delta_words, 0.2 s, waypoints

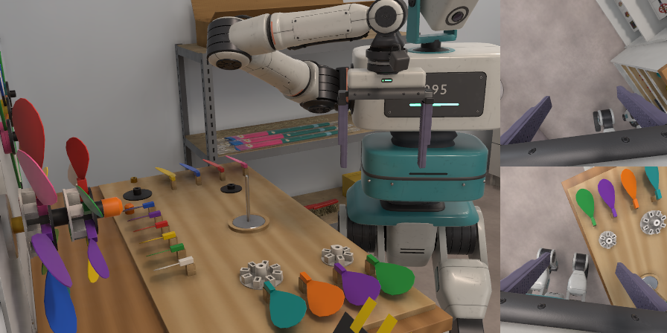R 229 331 966, 0 100 0, -99 0 13, 128. L 572 349 715, 0 100 0, -99 0 13, 128. Base. Camera 533, -1 33 95, 100 4 0

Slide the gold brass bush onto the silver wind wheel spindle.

R right 0 L left 1 tipaway 0 B501500452
